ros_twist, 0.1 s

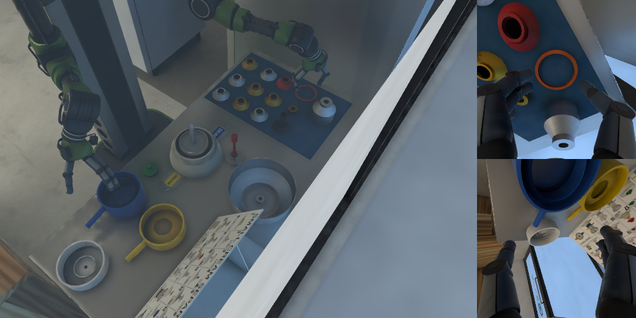R 396 -435 944, 54 -36 -76, 80 51 32, 126, tips 0 -75 146, 12 74 147, -12 74 147. L 659 370 837, -1 -1 -100, 68 74 -1, 70, tips 0 44 144, 12 -43 145, -12 -44 145. Base. Camera 1004 -580 1844, -31 44 -85, 81 58 1

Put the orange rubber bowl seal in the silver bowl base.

right_twist: {linear: {x: 0.000, y: 0.000, z: 0.000}, angular: {x: 0.00, y: 0.00, z: 0.00}}
right_gripper: {position: 0.126}
right_thumb: {thumb_x: 0.000, thumb_y: 0.000, thumb_z: 0.000}
right_index: {index_x: 0.000, index_y: 0.000, index_z: 0.000}
right_middle: {middle_x: 0.000, middle_y: 0.000, middle_z: 0.000}
left_twist: {linear: {x: 0.000, y: -0.002, z: -0.055}, angular: {x: 0.00, y: 0.00, z: 0.00}}
left_gripper: {position: 0.070}
left_thumb: {thumb_x: 0.000, thumb_y: 0.000, thumb_z: 0.000}
left_index: {index_x: 0.000, index_y: 0.000, index_z: 0.000}
left_middle: {middle_x: 0.000, middle_y: 0.000, middle_z: 0.000}
cmd_vel: {linear: {x: 0.000, y: 0.000}, angular: {z: 0.00}}
